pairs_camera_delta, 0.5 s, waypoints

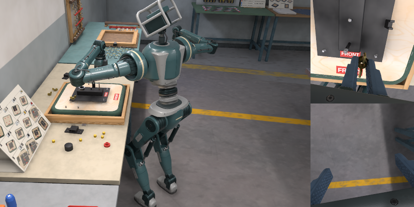R 160 -388 2380, -4 87 50, -100 -4 -2, 110. L -358 -182 1941, -5 87 49, 12 -48 87, 15. Base. Camera 1030, 4 -87 -50

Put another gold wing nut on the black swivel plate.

R: position x=+0 y=+0 z=-1 | L: position x=+14 y=+53 z=+66 rotation rx=+0.3 ry=+7.1 rz=+3.8 grip=-6 | base forward=+0 left=+0 turn_left=+0.0
